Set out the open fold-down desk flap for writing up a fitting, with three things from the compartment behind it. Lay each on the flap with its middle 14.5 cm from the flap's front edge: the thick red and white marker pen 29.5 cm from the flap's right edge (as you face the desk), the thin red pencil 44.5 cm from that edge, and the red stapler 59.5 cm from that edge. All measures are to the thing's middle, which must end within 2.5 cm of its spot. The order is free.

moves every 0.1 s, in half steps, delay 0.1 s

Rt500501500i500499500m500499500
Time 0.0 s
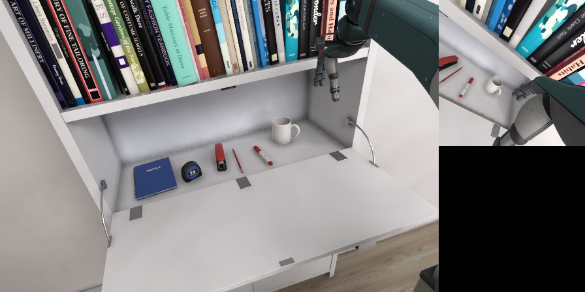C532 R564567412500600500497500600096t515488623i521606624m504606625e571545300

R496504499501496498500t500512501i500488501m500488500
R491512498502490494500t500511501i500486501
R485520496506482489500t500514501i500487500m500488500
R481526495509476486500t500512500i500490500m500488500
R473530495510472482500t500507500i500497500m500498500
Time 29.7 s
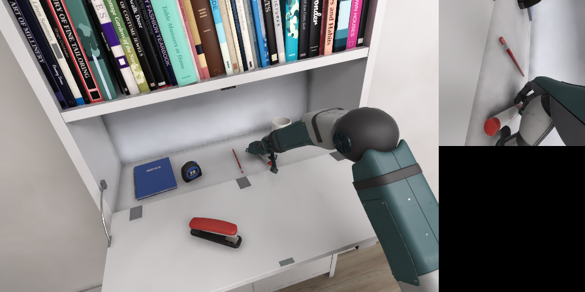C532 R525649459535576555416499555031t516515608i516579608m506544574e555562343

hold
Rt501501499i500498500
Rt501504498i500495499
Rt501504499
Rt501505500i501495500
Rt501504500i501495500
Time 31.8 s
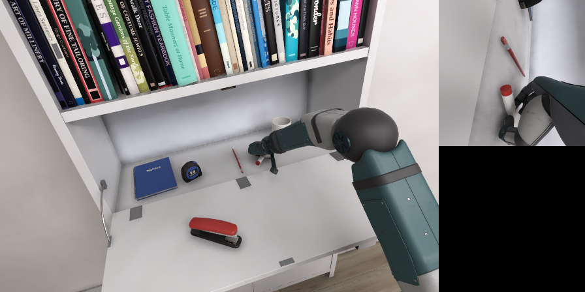C532 R525649459535576555416499555004t518532605i518559608m506544571e555562343

Ri501496498m500500497
R500490500m500500497
R500478500t500502499i501495498m500500497
R500464500
R500456500m500500497
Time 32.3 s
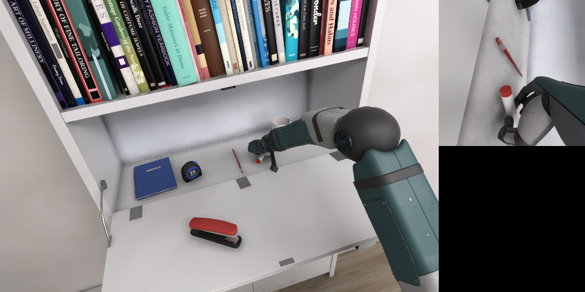C532 R525646459535576555416499555005t518531606i519559608m506544567e555562343

R500458500
R500466500
R500480500
hold
hold
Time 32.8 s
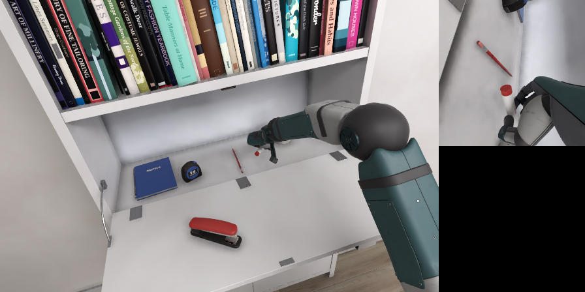C532 R525638459535576555416499555005t518531606i519559608m506544564e556559340

hold
R508498478497502503500
R515496453496506505500
R524492427494508508500
R528492409490510510500
R532490399488510508500t499502500i500494497m500501499
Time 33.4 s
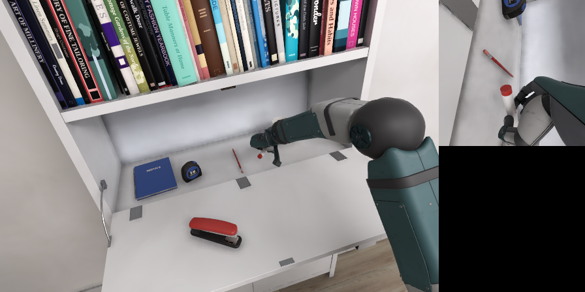C532 R528637450534579552418497557005t518531606i519559608m506544564e558554333

R533490395488512508500t499503500i501493497
R534492393487512510500t499504499i501492496
R534492393487514510500i502491495
R537490393487514510500t500505497
R537490393487514510500t500506497i502490494m500500499
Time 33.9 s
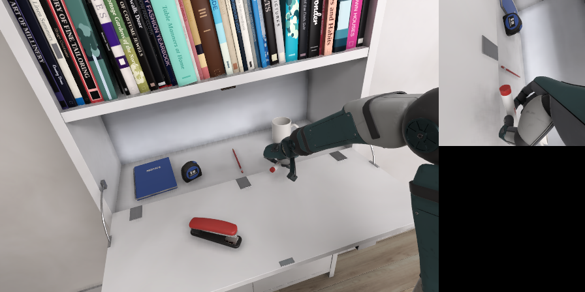C532 R536635422531586541425496566004t518532606i518559609m506545563e564543312

R535490394488514508500
R535492394488514508500
R533498400488514508500
R530504411490514510500
R523512431492510506500
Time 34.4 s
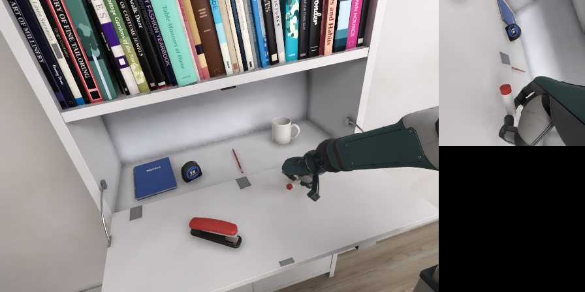C532 R545633394528592529434497575004t518532606i518559609m506545563e571538287

R516520449493508505500
R512530466t499504498i502491494
R508536478496504502500t499501499i502493496
R505538488t499500499i502494496
R503536497t499500500i501495497
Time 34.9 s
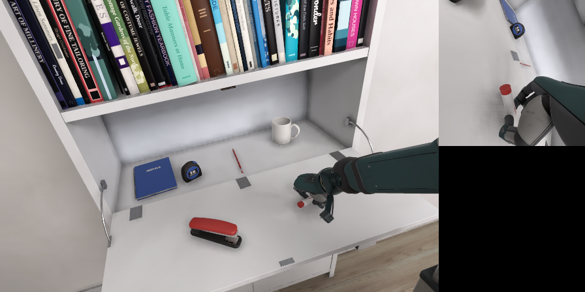C532 R549640381525594523439498579004t518532606i518559609m506545563e573539279

Ri500499500
Rt501500500i499502501
Rt501498499i499504500
Rt500495499i499505499
Rt498488500i498513499m500499505
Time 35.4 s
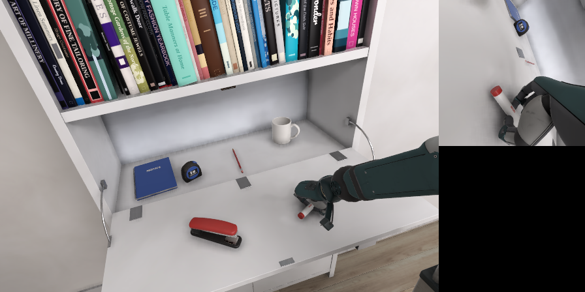C532 R549644380526594522439498579007t518531607i518561609m506545563e573538282

Rt499492500i499510499m500498507
Rt499496500m500499509
R500494500i500501500m500500506
R500474500m500501504
R494456508500498500500
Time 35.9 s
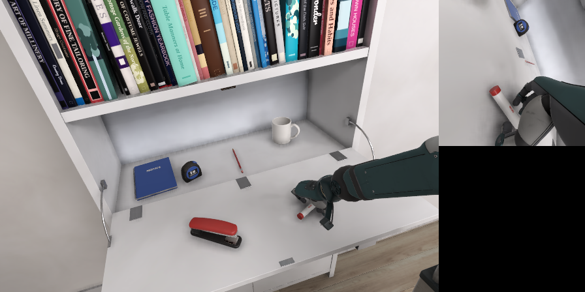C532 R549644381526594522439498579021t517521606i517572607m506543572e573538281

R479452532501494498500m500500502
R462462559501492498500m500500501
R448484579501490498500
R440498588501490498500
R438506591501490498500
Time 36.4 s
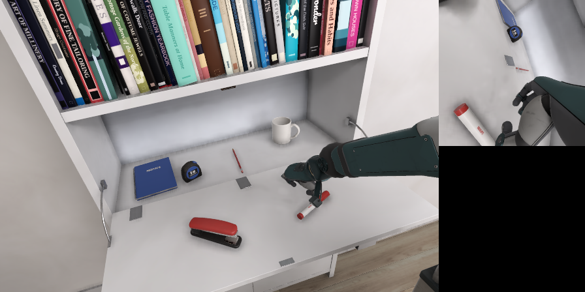C532 R542634391525594524435498576021t517521606i517572608m506543574e571538287

R436508593504490498500
R436506593504490498500
R436506593504490498500
R436506593504492498500
R438506591503492500500
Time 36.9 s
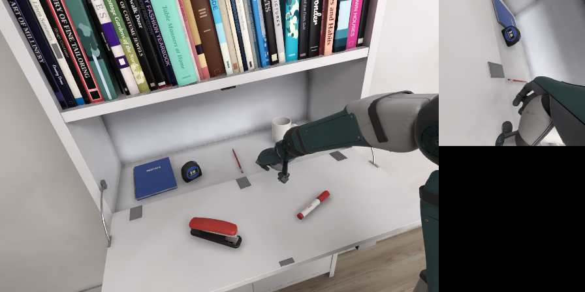C532 R526636416525593527428499570021t517522606i517572608m506543574e562543312

R438506591503492500500
R436508593504492498500
R436508593504492498500
R439508590504494498500
R445510582504494501500
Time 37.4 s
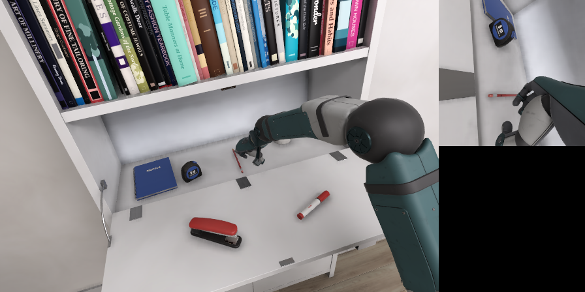C532 R510637440525592530424499565021t517522606i517572608m506543574e552555333

R453514570504496501500
R465518549503496500500
R479520529
R490512512
hold
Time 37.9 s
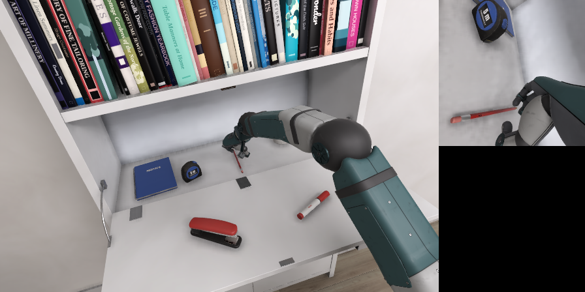C532 R500641456525591532422499562021t517522606i517572608m506543574e546568346

hold
R498516499
R496530499
R496536499
R497530500
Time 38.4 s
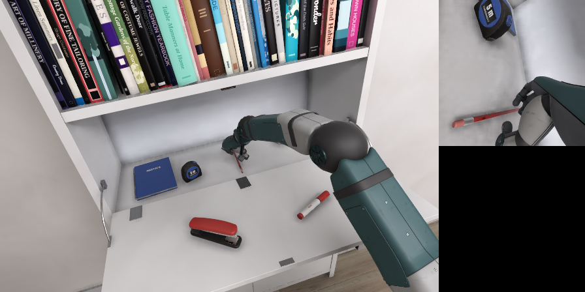C532 R499645456524591533422499562021t517522606i517572608m506543574e545570347

R500518500
hold
hold
hold
R500500500497504503500
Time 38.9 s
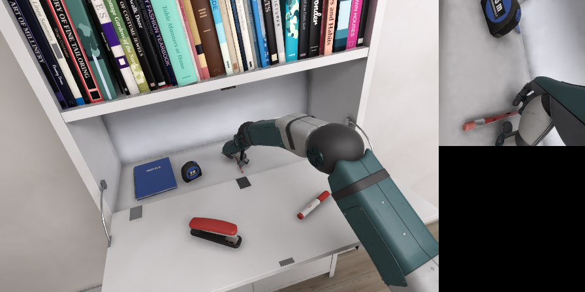C532 R499649456524591533421498562021t517522606i517572608m506544574e544571348

R500498500493510505500
R502498501490514510500
R502500501488518511500
R502502501486522514500
R502500501487524515500
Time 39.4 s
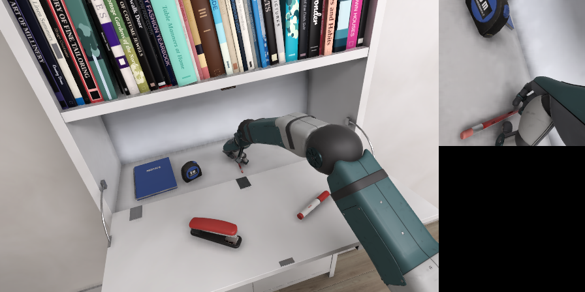C532 R499649456520595523429498571021t517522606i517572608m506543574e544572349

R502500501489522514500
R502502501490520512500
R500506500492516509500
R500506500495510506500
R500502500497506503500
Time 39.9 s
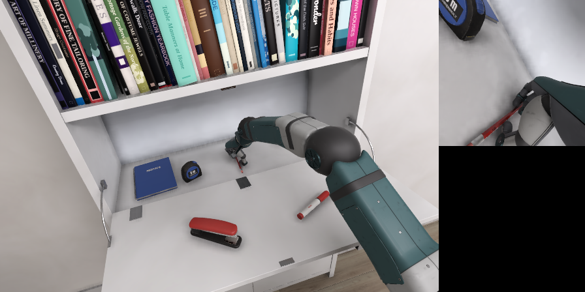C532 R499650456512599511443498582021t517522606i517572608m506544574e545574350

hold
hold
Rt500505500i500495500
hold
hold
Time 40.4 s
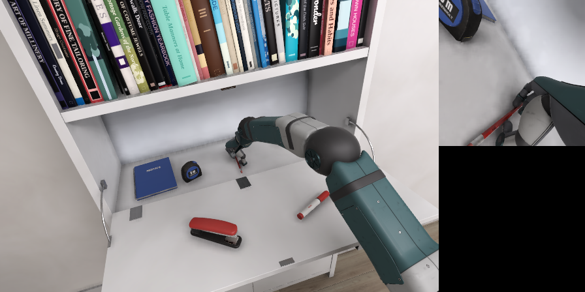C532 R499650456511599510444498583018t517524606i517570607m506543574e545574350

Ri501495500
Rt501501500
Rt501502500i501496500
Rt501503500i500496500
Rt500504500i500496500
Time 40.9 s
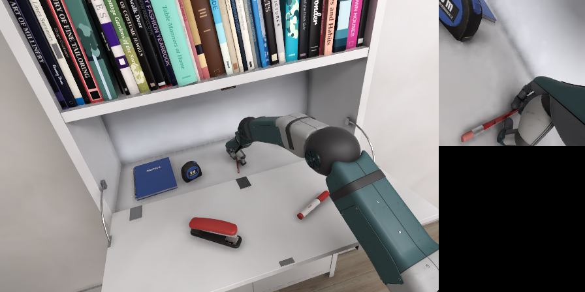C532 R499650456512599510444498583011t517528606i518564607m506543574e545574350

Rt500504500i500496501
Ri500496501
Rt500503500i500496500
Rt500503500i500495500
Rt500501500i500495500
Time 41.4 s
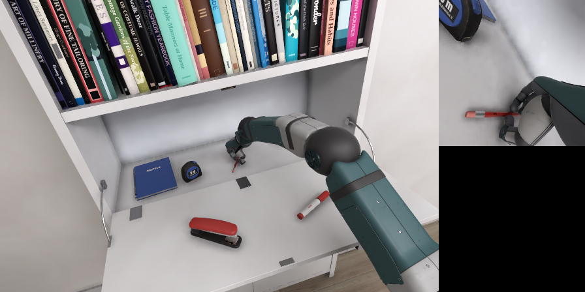C532 R499650456512599510444498583003t517533606i518558608m506543574e545574350

Rt500498500i500495500
Ri500495500
Rt500503499i500498499
Rt501508497i501496497m500500497
Rt502513495i502492495
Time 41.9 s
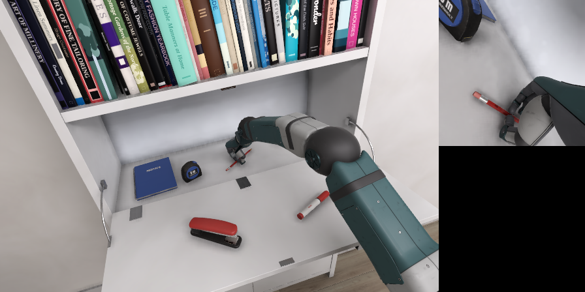C532 R499650456512599510444498583000t517534606i519553607m506543574e545574350

Rt501511495i502491494m500500497
Ri502490494m500500497
R500500500m500500497
R500488500t501510495m500500497
R500474500t501508496i502491495m500500497
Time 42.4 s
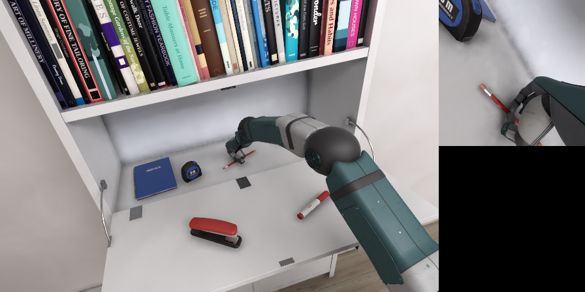C532 R499650456512599510444498583000t518536606i519553608m506544569e545574350

R502458501t501505498i501494496m500500497
R503454500t500503499i501495497m500500497
R500460500m500500497
R500470500m500501498
R500484500m500501498
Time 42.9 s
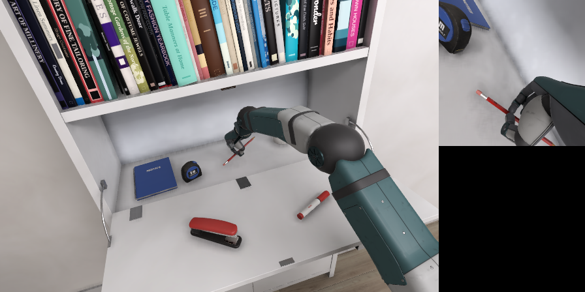C532 R499640456512599510444498583000t518536606i519552608m506544564e545572349

hold
hold
hold
R504498477499502502500
R507498451499504504500
R511494424498508509500
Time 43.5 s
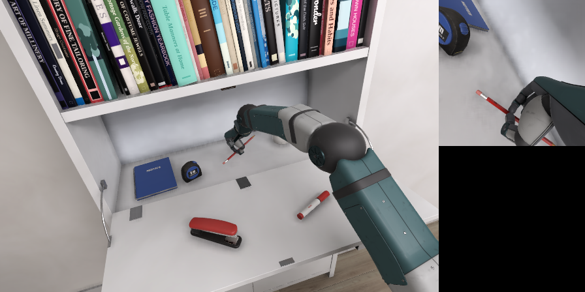C532 R499639455511599510445498583000t518536606i519552608m506545563e546570347

R515494406495510509500
R517494395495510509500t500504498i501495496
R518494390494510511500t500505498i501494496
R519494389494510511500t501506497i502493495
R519494389492510509500t501508496i502492494
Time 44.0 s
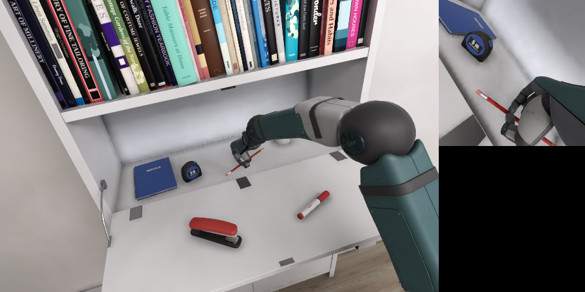C532 R503638430503600507452496587000t518536606i519552608m506545563e552552329

R518494388492508509500t501509496i502491494
R517494389492508509500t501510495i501490493
R517494389494508511500i502490493
R517494389494508511500
R515496391492506509500
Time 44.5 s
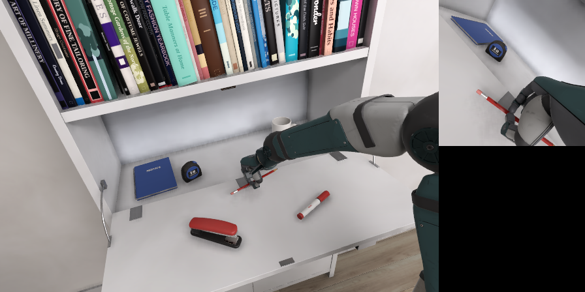C532 R507636401494600502459496591000t518536606i519552607m506545563e561541307

R514500398492506509500
R512506414494504508500
R508512434493502505500
R504522454495502503500
R503530468t500506497i501493495
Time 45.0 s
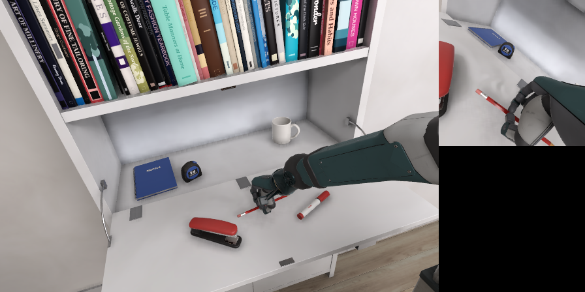C532 R511637377486599498464497593000t518536606i520552607m506545563e570538289

R501534480t500503499i501495497
R499534492t500502499i500496497
Rt500501500i499499499
Rt500499500i500501500
R500498500500500500500t500497500i500503500
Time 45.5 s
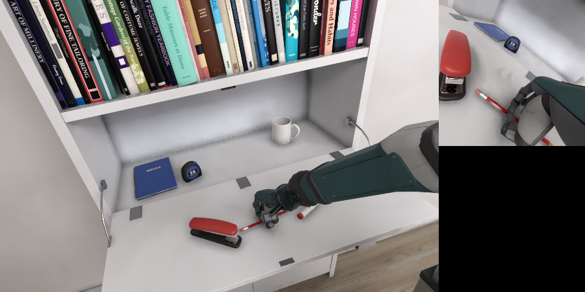C532 R512645372485599496464498593000t518536606i520552608m506545563e569538290

Rt500494501i500505500
R500500500t499490500i498514500m500499505
Rt500493501i498512500m500498507
Rt500497500i498508500m500499509
Rm500500506
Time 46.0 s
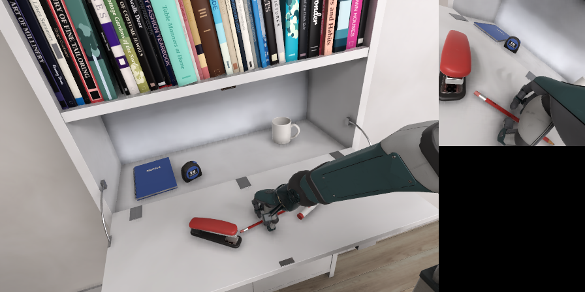C532 R512645372485599496464498593012t517527607i519565608m506543567e569538290

Rm500501504
hold
Rm500500502
R500488500
R500468500
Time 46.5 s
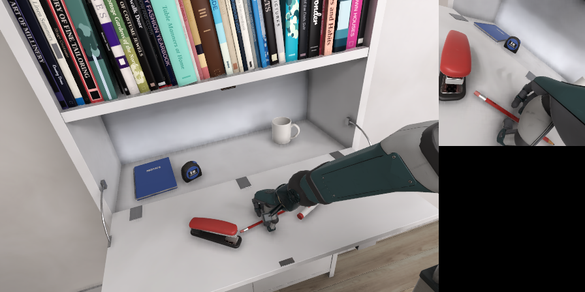C532 R512645372485599496464498593013t518527607i518567608m506544574e569538290

R501444498t498489501i498512500
R502424494t497484510i497520514
R507414488t498477516i498530517
R511414483t499471513i500528511
R511428483t501478507
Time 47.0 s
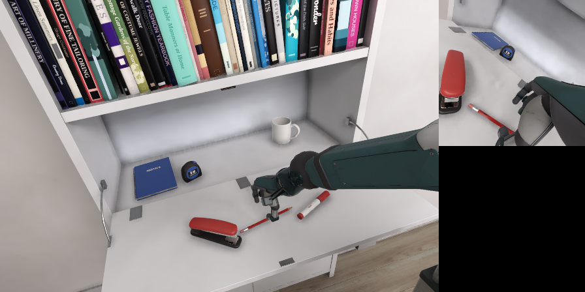C532 R512629371485599497464498593040t515511617i514589622m506543574e575539280

R507448485
R505468491t500495499
hold
R500498500
hold
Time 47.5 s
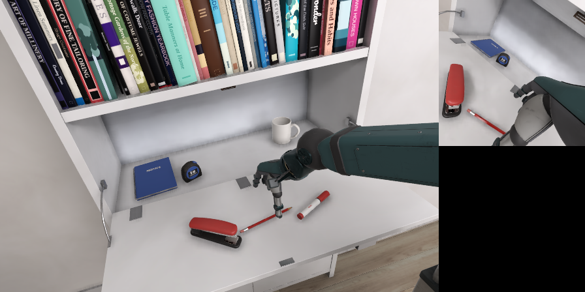C532 R514617367485599497464498593071t516489623i515606623m506543574e580540272

hold
hold
hold
hold
hold
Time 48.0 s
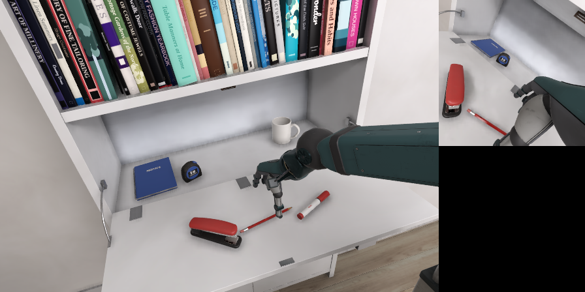C532 R514617368485599496464498593072t516488623i515606623m506543574e580540272

hold
hold
hold
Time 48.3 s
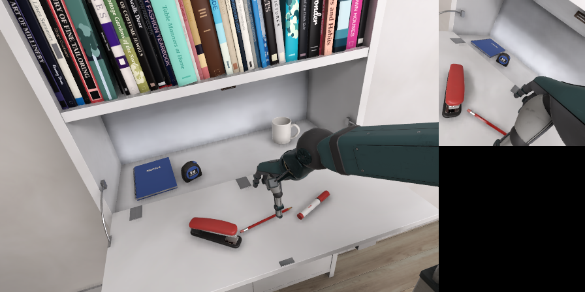C532 R514617368485599496464498593072t516488623i515606623m506543574e580540272

hold
hold
hold
hold
hold
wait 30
done
